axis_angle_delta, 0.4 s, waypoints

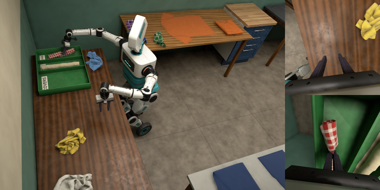R 534 -648 33, 33 -8 -94, 23 97 0, 5. L 522 292 153, 0 0 -100, 97 -26 0, 50. Base. Camera 1013 1286 1606, -44 -51 -74, -84 54 12

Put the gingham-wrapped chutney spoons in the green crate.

right position: -0.1 -0.4 -0.3; rotation: 0.37 0.16 0.91 0.1; gripper: 0.0
left position: 0.0 0.0 0.0
base: 0.0 0.0 0.0
